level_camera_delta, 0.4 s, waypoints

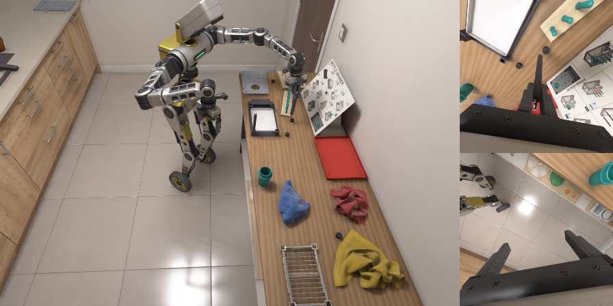R -70 956 1001, 0 100 0, 71 0 -70, 110. L 408 1032 1326, 14 94 -31, 91 0 42, 13. Base. Camera 1238, 2 76 65, 100 -3 0

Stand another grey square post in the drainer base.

R500500500 L427510407500538500487 B500500500
